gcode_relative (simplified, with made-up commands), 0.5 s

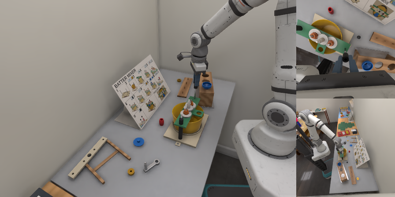R 312 -311 220, 0 0 -100, 11 -99 0, 18. Base. Camera 469 514 741, 9 -80 -60, -100 -7 -7

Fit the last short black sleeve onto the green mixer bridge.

G91 G1 X-0.2 Y1.4 Z-6.6 A0.0 B0.0 C0.0 S0.3
